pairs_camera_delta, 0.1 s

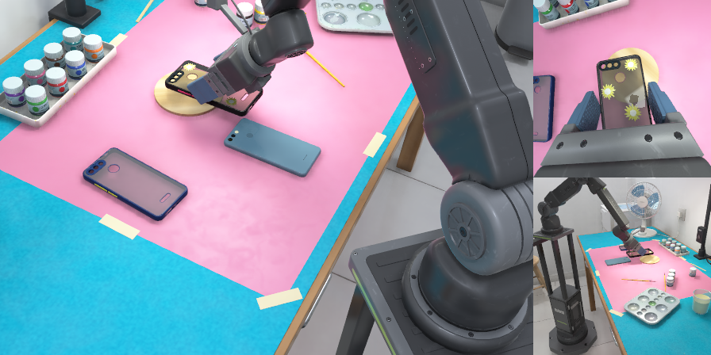R -88 -162 1090, -67 23 71, 45 -63 63, 74. Camera 768, 7 -67 -74

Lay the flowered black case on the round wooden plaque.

position x=-34 y=-17 z=+26 rotation rx=+0.6 ry=+0.2 rz=+0.2 grip=-6
